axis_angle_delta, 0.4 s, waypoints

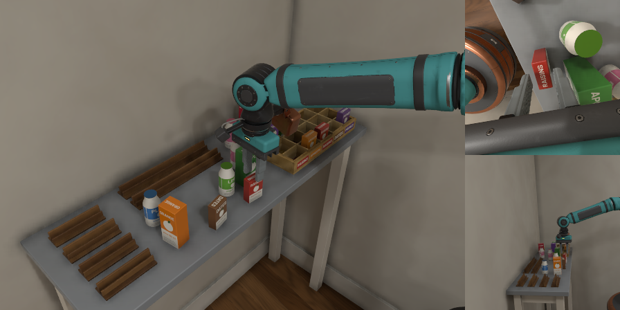R 553 277 84, 0 0 -100, 98 20 0, 32. Camera -95 701 685, 71 -40 -58, -49 -87 0

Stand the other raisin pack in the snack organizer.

position: 0.0 0.0 -2.2; rotation: -0.11 0.13 -0.99 0.5; gripper: 2.9
